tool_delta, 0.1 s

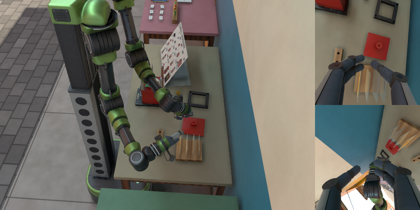R 97 1167 873, 63 36 69, -53 85 3, 31, tips 0 -25 146, 12 23 146, -12 23 146. L 148 1343 1144, 10 92 37, 99 -10 -4, 14, tips 0 16 146, 12 -15 146, -12 -15 146. Base. Camera 1538, 0 74 68, 100 0 0

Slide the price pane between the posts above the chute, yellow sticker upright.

R500498498501500501501t500499500i500501500m500500500 L435490509510473504501t500500500i500500500m500500500 B500500500
